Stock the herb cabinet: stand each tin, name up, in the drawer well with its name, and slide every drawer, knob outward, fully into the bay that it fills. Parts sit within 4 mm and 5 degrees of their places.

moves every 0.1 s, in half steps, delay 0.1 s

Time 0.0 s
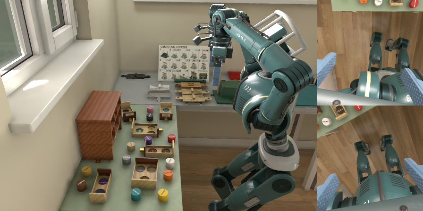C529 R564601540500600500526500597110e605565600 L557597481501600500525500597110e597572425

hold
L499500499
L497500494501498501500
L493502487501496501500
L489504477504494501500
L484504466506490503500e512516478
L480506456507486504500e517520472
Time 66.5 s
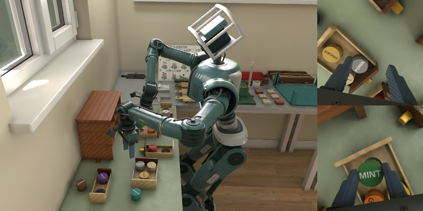C529 R476699566472596507524499597040e499609627 L471689483502600499453502588056e532631441

R497524503499500499500
R497532503
R499530501
R500524500
R501516499500500500510
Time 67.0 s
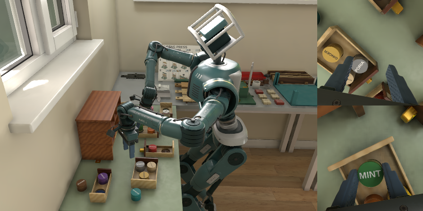C529 R476706567472596507524500597040e497614626 L471689483502600499453502588056e532631441

R500510500500500500505
hold
hold
hold
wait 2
R503478503
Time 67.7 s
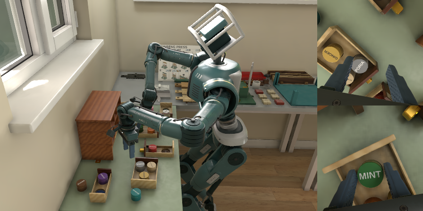C529 R476708567472596507524500597045e497614626 L471689483502600499453502588056e532631441

R505456511499504499500
R515442533499514493500
R524446557496524487511
R531464570493530484500
R534488576493532481500e524488580
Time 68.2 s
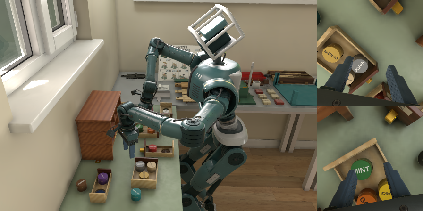C529 R480696575479597508535500593051e501607639 L471689483502600499453502588056e532631441

R537500578492532480500e527496582
R534502578490534481500 L500500500
R534512576490532484500
R531526567490528487500
R522538546493518490500
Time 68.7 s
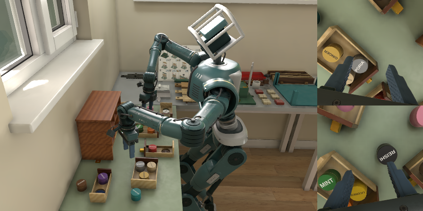C529 R489697596496600503561500579056e509610661 L471689483502600499453502588056e532631441

R509542524497510494500
R503530509
hold
hold
hold
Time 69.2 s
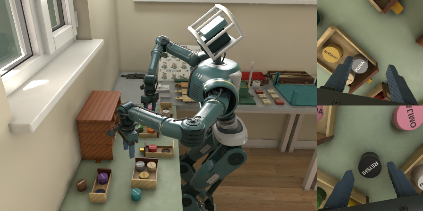C529 R491704600500600500567500575056e509613664 L471689483502600499453502588056e532631441

R500512497
R500524497
R500528500499500499500
R500522500499500499475
R500514500500500500500e496500493
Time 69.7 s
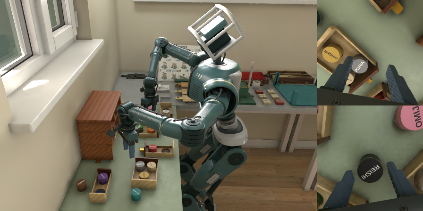C529 R491710600501600500566500575047e508616663 L471689483502600499453502588056e532631441

hold
hold
R500500500
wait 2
R500478500
R499454501
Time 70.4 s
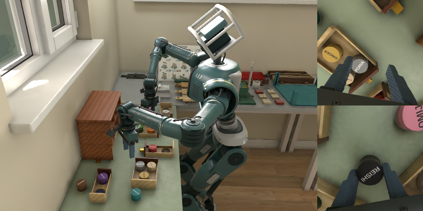C529 R491708600500600500566500575040e508615662 L471689483502600499453502588056e532631441

R491426506
R479414512
R451428527500502500500
R424456543500504500500
R409480552500504500500e504504507
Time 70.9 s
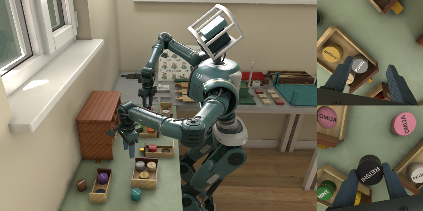C529 R481691605500600500567500574040e514609668 L471689483502600499453502588056e532631441

R404494554500504500500
R404500554500504500500
R406504552501504501500
R419520545501504501500
R437536536
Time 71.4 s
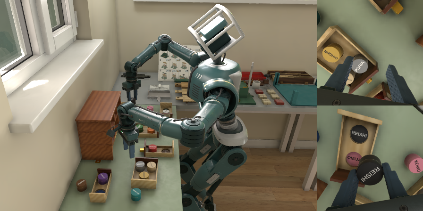C529 R459691618501600500570500572040e510614666 L471689483502600499453502588056e532631441

R461546521
R481546510
R494530503
hold
hold
